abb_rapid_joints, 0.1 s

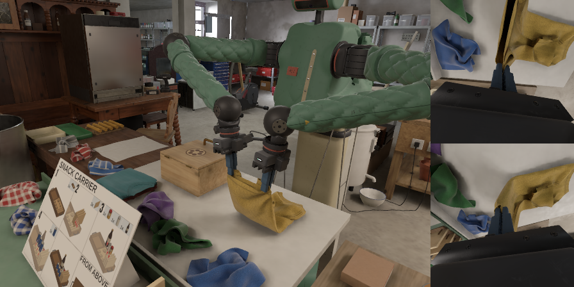R joints 96 13 -111 97 -85 61 -10, 720 166 197, -1 16 -99, -100 -2 0, 3. L joints 92 60 -106 112 87 -70 -37, 717 312 199, 3 -11 -99, -100 -2 -3, 4. Torso joints 789. Camera 1326 798 616, -60 -72 -35, -77 64 2
T_ROB_R: MoveAbsJ [95.9,13.1,-110.9,96.6,-85.1,60.7,-9.7], vmax, fine, tool0;
T_ROB_R: g_MoveTo 3.5;
T_ROB_L: MoveAbsJ [92.1,59.7,-106.4,111.9,87.3,-70.0,-36.7], vmax, fine, tool0;
T_ROB_L: g_MoveTo 3.7;
Set_torso [788.8];

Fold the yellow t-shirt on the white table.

T_ROB_R: MoveAbsJ [97.3,13.4,-112.0,100.9,-87.5,59.4,-4.8], vmax, fine, tool0;
T_ROB_R: g_MoveTo 2.4;
T_ROB_L: MoveAbsJ [92.6,62.0,-107.1,116.4,84.7,-68.9,-34.0], vmax, fine, tool0;
T_ROB_L: g_MoveTo 0.0;
Set_torso [786.1];
